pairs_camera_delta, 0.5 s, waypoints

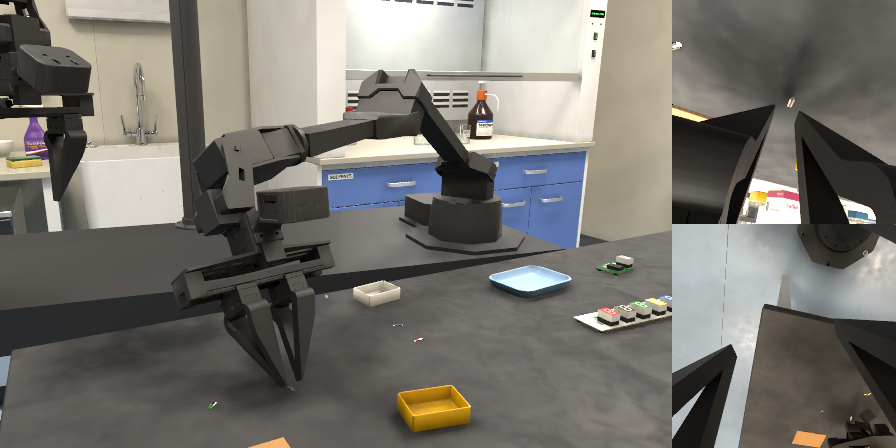R -319 -30 558, 1 98 22, 58 -18 79, 66. L -41 127 479, 34 91 -23, 77 -14 62, 15. Camera 259, 0 -97 -24

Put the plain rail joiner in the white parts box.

R: position x=+0 y=+0 z=+0 | L: position x=+0 y=+5 z=+1 rotation rx=-0.2 ry=+0.4 rz=-0.7 grip=-3
